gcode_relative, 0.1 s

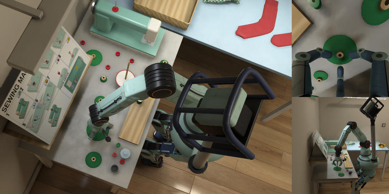R 376 210 39, 1 0 -100, 92 38 1, 45, tips 0 -30 133, 26 15 132, -26 15 132. Base. Camera 233 579 1637, -1 -36 -93, -93 -35 14

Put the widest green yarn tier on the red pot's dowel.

G91 G1 X0.4 Y-0.6 Z-6.6 A0.0 B0.0 C0.0 S37.2
